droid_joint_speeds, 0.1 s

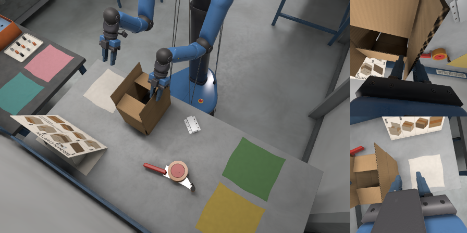R joints -5 19 121 -2 -109 3, 582 -180 344, 53 1 -85, 2 -100 0, 40. L joints -14 16 109 -7 -93 12, 604 116 263, 53 0 -85, -1 100 0, 28. Torso joints 798. Base. Camera 1016 551 1239, -34 -27 -90, -53 85 -5

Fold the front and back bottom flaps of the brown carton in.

[0.07, 0.00, -0.08, 0.29, 0.06, 0.18, 0.63, 0.02, 0.10, 0.13, 0.01, -0.22, -0.04, 0.70, 0.000, 0.000, 0.000, 0.00]
